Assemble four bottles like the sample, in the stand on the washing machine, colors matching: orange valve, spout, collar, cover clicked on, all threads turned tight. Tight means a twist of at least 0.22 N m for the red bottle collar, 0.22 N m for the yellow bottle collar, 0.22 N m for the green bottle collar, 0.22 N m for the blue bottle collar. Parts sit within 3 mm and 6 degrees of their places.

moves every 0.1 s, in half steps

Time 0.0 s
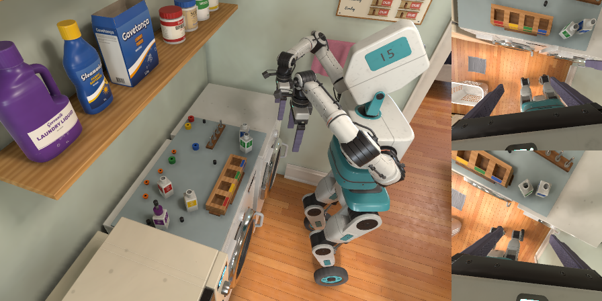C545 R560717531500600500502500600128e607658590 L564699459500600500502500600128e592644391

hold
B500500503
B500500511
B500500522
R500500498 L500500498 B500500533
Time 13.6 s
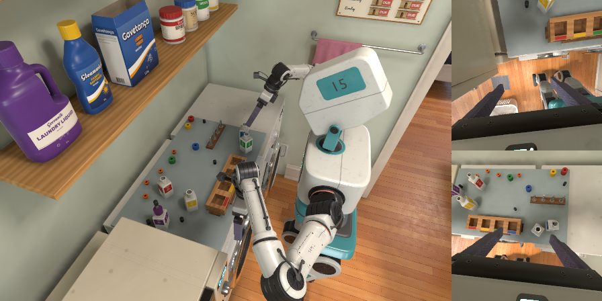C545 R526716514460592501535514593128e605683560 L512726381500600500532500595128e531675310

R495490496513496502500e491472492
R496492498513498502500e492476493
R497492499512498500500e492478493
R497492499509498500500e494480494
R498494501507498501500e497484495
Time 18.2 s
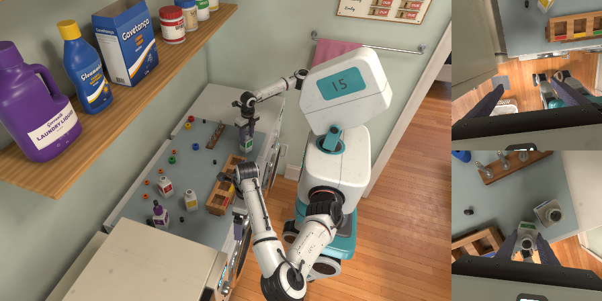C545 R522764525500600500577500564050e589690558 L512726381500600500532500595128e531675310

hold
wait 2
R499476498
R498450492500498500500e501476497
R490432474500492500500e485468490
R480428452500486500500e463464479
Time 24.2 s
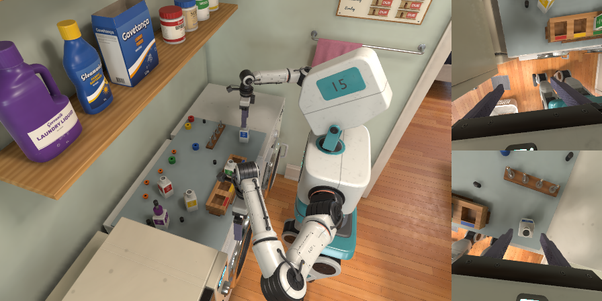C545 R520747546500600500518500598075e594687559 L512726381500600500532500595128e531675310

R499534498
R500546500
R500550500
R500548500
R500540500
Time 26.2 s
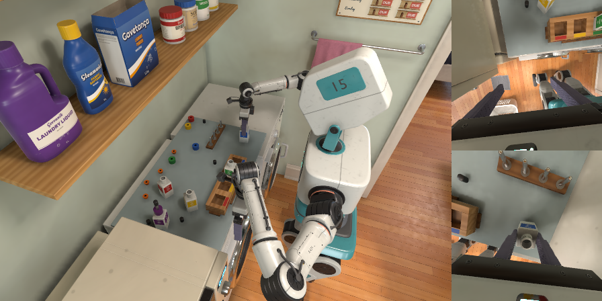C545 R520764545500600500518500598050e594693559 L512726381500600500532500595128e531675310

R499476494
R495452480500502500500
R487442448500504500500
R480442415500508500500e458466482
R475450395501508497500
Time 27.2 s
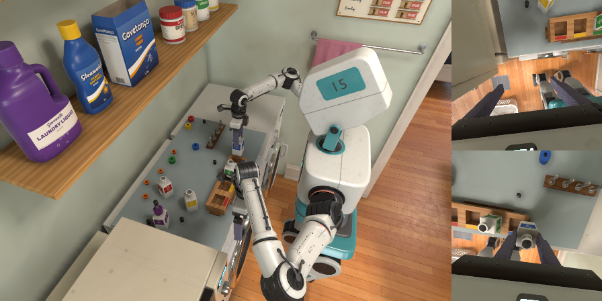C545 R509746500500600501531499595050e570681547 L512726381500600500532500595128e531675310

R483520434498506501500
R491522464
R496514484
hold
hold
hold
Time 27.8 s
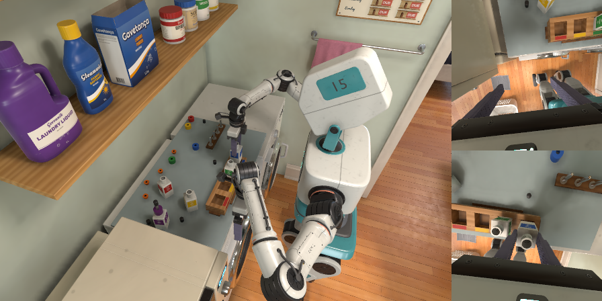C545 R507749493500600500533500594050e564681542 L512726381500600500532500595128e531675310

R500516500
R500534500
R500542500500502500500
R500540500
R500532500
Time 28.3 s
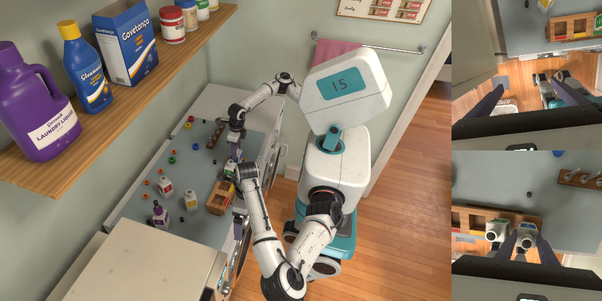C545 R507758492500600500534500594050e563685542 L512726381500600500532500595128e531675310

R501522502
R500510500
hold
hold
R500502500500500500512
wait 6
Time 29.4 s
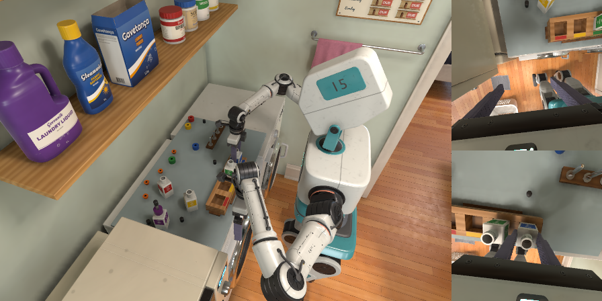C545 R507760493500600500534500594050e563686543 L512726381500600500532500595128e531675310

hold
hold
hold
R500484500
R500456500
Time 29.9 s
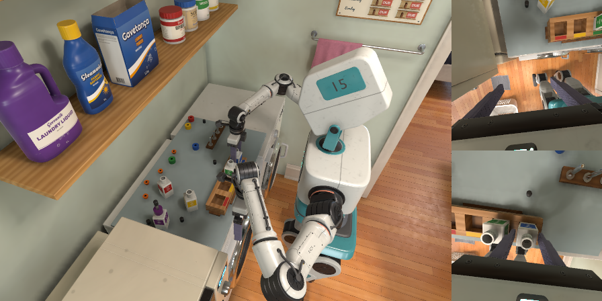C545 R507759493500600500534500594062e563686543 L512726381500600500532500595128e531675310

R503430501
R506412503
R523406512e525458507
R550410527e550458524
R571416540500498500500
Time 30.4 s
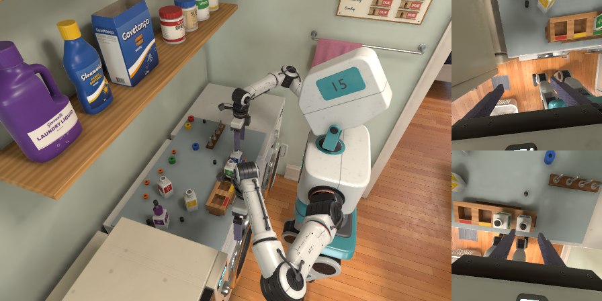C545 R513736496500600500534500594062e570676545 L512726381500600500532500595128e531675310

R582422548
R589428551499498498500
R592432553
R591440552501498497500
R587448548
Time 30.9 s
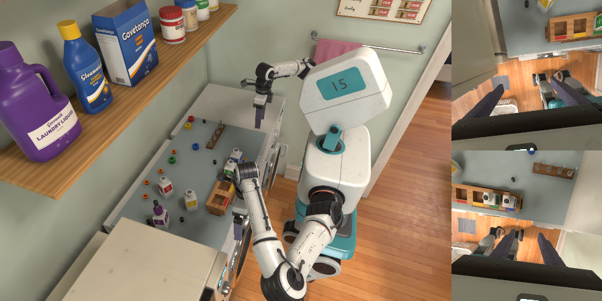C545 R537716509499600500532501595062e593674555 L512726381500600500532500595128e531675310

R571462540e562504516
R551480529e544504509
R529494516e524504505
R510500506
hold
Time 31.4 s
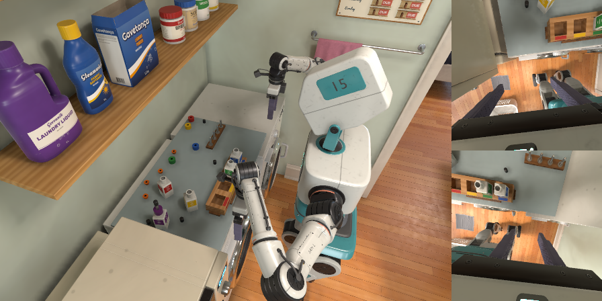C545 R550711516500600500532500595062e604675558 L512726381500600500532500595128e531675310

hold
hold
hold
L495500503501502502500
L486500508503506505500
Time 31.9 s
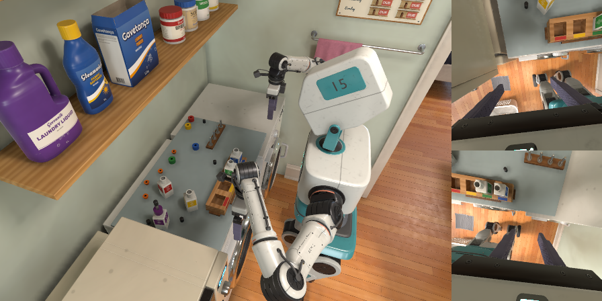C545 R549711516500600500532500595062e603675558 L511726381499600501533500594128e531675310

L478500515505508509500
L468500520508512514500
L457500526510516517500
L448496530510522522500
L439492534510526526500e501496502
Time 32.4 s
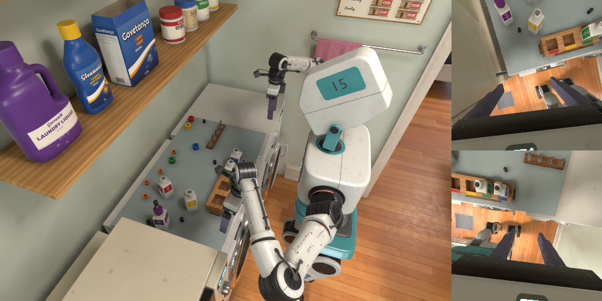C545 R549711516500600500532500595062e603675558 L500726388484598510548499588128e530676311

L433486540511530531500
L424478545510534538500
L418470546508538543500
L414462551505542550500e498500501
L411450555501546555500e499494503
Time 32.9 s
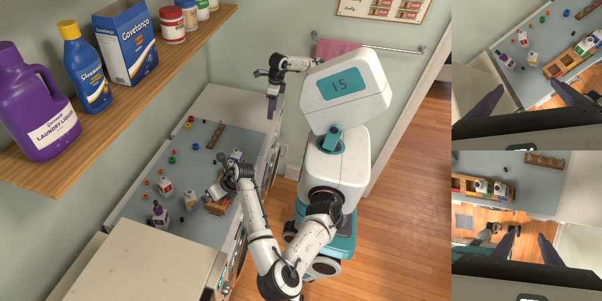C545 R549711516500600500532500595062e603675558 L478718402454584528574519565128e529676312

L415436557498550561500e499498503
L419424560493552568500e497502502
L429414561487554574500e495502503
L441404566481556580500e495502503
L456398569475556585500e497500502
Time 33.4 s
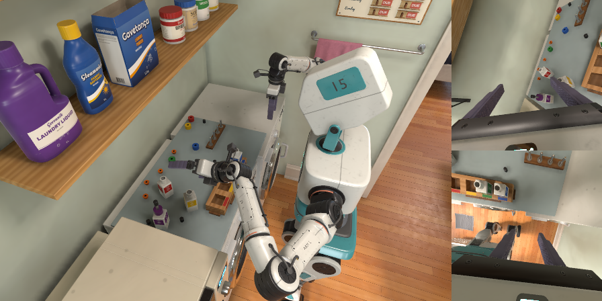C545 R549711516500600500532500595062e603675558 L458695419429548552564575519128e527675313

L475394569472554592500
L494394570466554598500
L517400571460552603500
L538412571457550607500
L560428569455548611500
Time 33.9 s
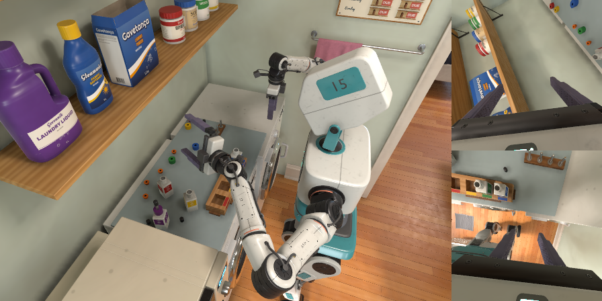C545 R549711516500600500532500595062e603675558 L462668439438504579471592473128e526675314

L577448567455546615500
L593470562454546618500
L599498554454544618500
L605524544455544620500
L606550532457546619500
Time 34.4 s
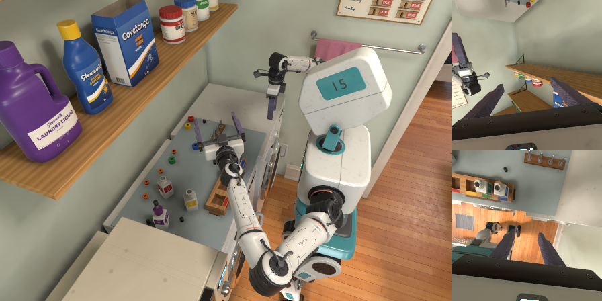C545 R549711516500600500532500595062e603675558 L489667454482496598402494482128e524675316

L600574519459548618500e492502507
L594592509461552614500
L586596497461556602500
L568594487460552584500e485494518
L547588478461546573500e482494522
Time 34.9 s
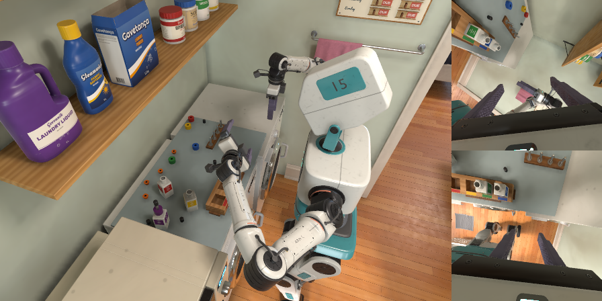C545 R549711516500600500532500595062e603675558 L512692453519535592455420539128e521675319

L523586468458542568500e480494525
L498582460458536563500e482494524
L473576453457530559500e482496524
L457566448457524554500e483496523
L444552446460518550500e485496522
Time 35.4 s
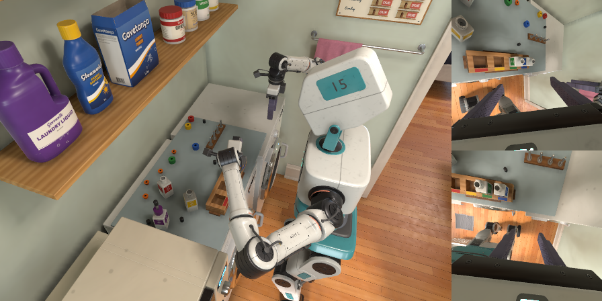C545 R549711516500600500532500595062e603675558 L508711442513573567513432572128e516674325

L436538449462514547500e486498520
L432524449465510543500e488498519
L432514449467508539500e489498518
L434504452470504536500e488500516
L439498457472500532500e488500516
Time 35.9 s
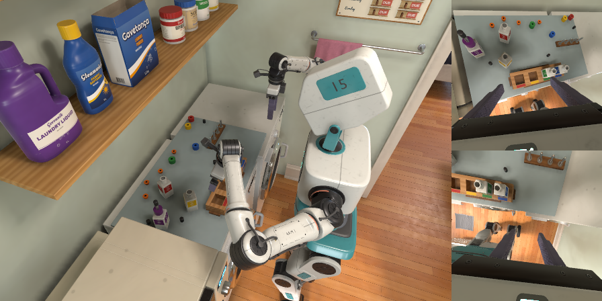C545 R549711516500600500532500595062e603675558 L488717427482591537542473587128e512674330

L446494462476498527500e492500514
L454490467481498522500e494500510
L460488470483498519500e494500510
L467488475486498515500e495500507
L476490482489498513500e497498506
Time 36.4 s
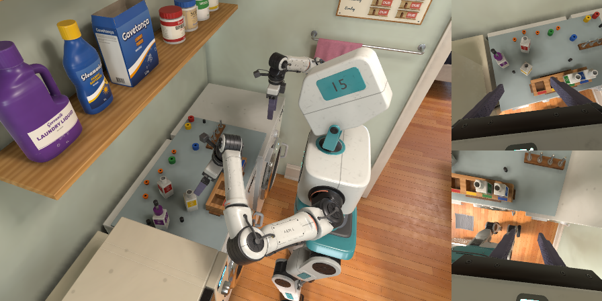C545 R549711516500600500532500595062e603675558 L476714419464591521544496590128e511674333

L483492487493498508500e498500504
L492494493496498505500
L496498498
hold
hold
